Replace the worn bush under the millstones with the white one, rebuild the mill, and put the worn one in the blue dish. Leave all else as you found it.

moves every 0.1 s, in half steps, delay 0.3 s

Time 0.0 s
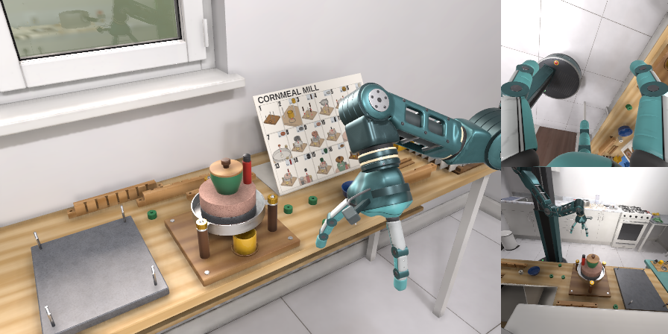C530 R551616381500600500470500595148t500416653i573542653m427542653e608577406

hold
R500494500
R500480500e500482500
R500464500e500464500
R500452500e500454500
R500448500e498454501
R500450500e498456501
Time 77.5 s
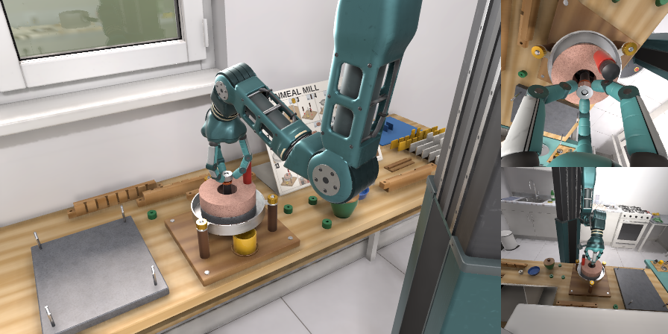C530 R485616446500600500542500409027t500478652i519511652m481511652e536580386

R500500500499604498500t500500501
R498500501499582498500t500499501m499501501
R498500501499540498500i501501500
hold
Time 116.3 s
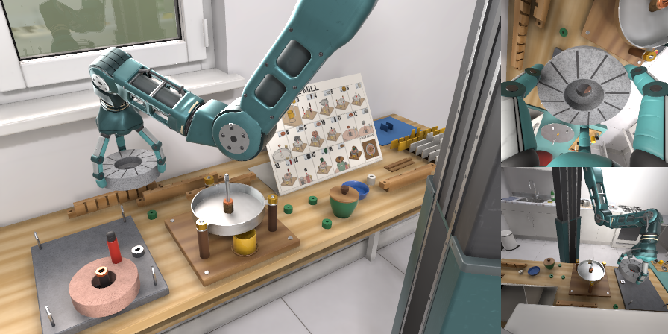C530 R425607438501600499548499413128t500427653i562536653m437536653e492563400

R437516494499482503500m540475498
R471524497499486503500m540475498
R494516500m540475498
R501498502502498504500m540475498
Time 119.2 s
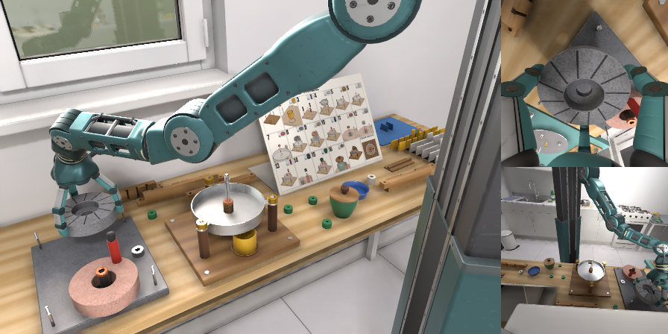C530 R402636435500600500566500425128t500427653i562536653m437536653e477572402

R502516499i461475497m539473498e500538500
R502502499i461475497m539473498e500520500
Ri461475497m539473498
Ri461475497m539473498
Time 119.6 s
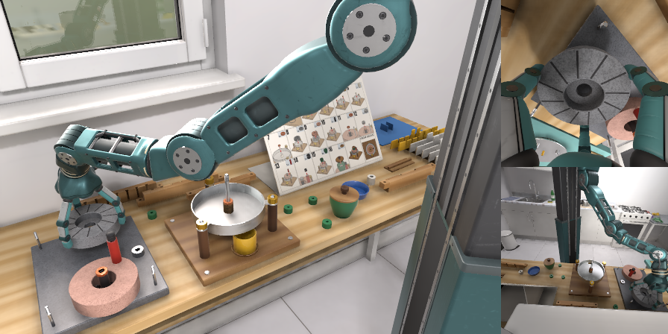C530 R402643435500600500566500425128t500427653i562536653m437536653e477579402

R502494499i461475497m539473498
Ri461475497m539473498
Ri461475497m539473498
R502504499i461475497m539473498
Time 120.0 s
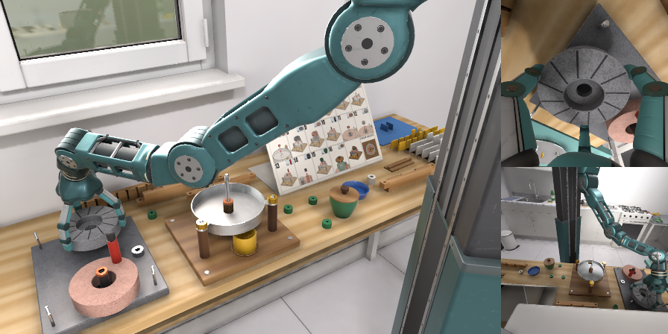C530 R402645435500600500566500425128t500427653i562536653m437536653e477582402

R502516499i461475497m539473498
R504522498i461475497m539473497
R502518499i461475497m539473497
R502514499i461475497m539473498
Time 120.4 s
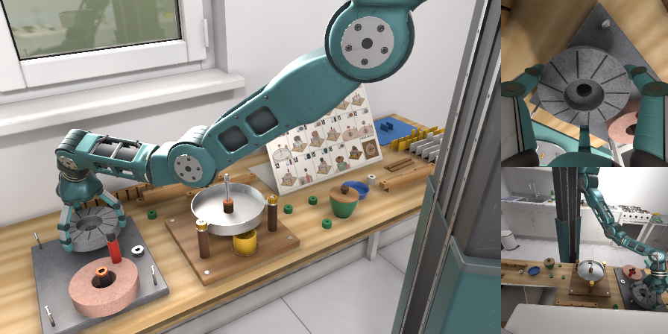C530 R402646435500600500566500425128t500427653i562536653m437536653e477582402

R500508500i461475497m539473498
R500500500i461475497m539473498
Ri461475497m539473497
Ri461475497m539472497
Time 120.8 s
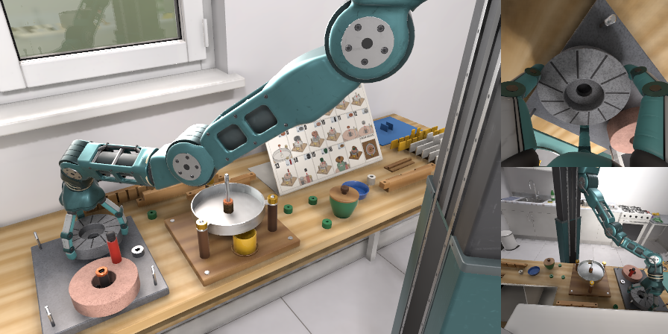C530 R403651435500600500566500425128t500427653i562536653m437536653e476581403

Ri461475497m539472498
Ri461475497m539472498
Ri461475497m539472497
R502494499i461475497m539472497
Ri461475497m539472497
Ri461475497m539472497
Ri461475497m539472497
Ri461475497m539472497
Ri461475497m539472497
R502500499t500517502i478486502m522484502
R502500499500502500500t500502500i498499500m502499500
Rt500499500i501500500m499500500
R502500499500500500500t500499500i501501500m499501500
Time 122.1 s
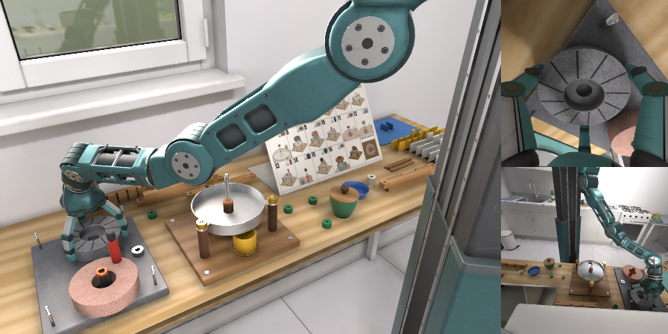C530 R403652435500600500566500425128t500427653i562536653m437536653e476580403

Rt500498500i501501500m499501500
Rt500498500i501501500m498501500
Rt500495500i504503500m496503500
hold
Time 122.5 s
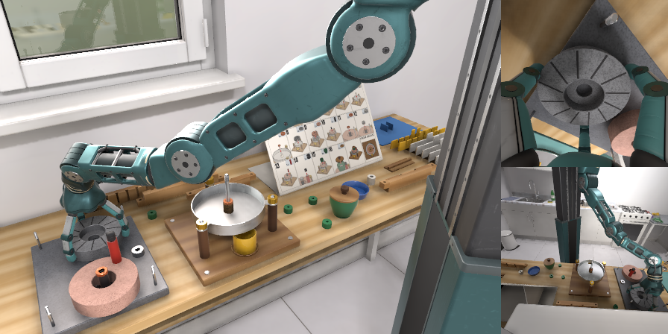C530 R403652435500600500565500424133t500425653i564537653m435538652e476580403

R500500500
Ri501501500
R500492500
R500478500
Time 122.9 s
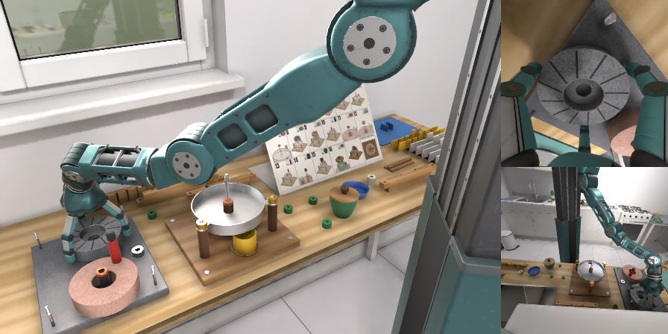C530 R403652435500600500565500424143t500420653i568540652m431540652e476580403

R502470499
R502470499
R500476500
R497486499
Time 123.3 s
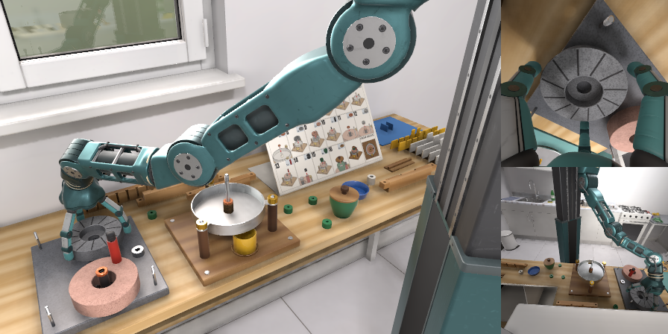C530 R403648435500600500565500424144t500419653i569540652m430540652e477582402

hold
R500500500
hold
R500496500500502500500
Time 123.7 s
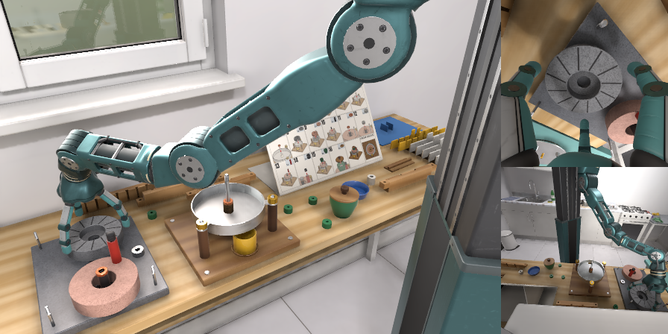C530 R403645435500600500565500424144t500419653i569540652m430540652e477582402

R500488500e498488501
R500474500e500472500
R500460500e500460500
R500450500e500458500
R500448500e500460500
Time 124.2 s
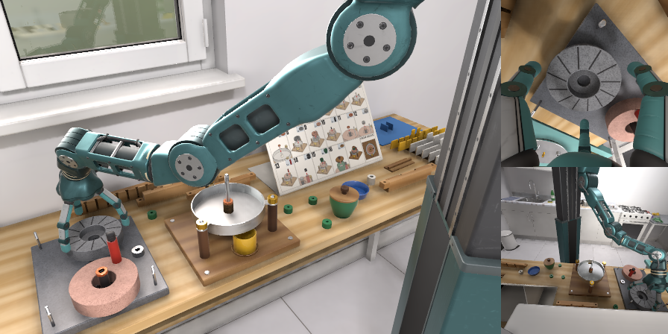C530 R403643435500600500565500424144t500419653i569540652m430540652e477581402

R502456499e500460500
R502458499e500458500
R500456500e500456500
R500456500e500456500
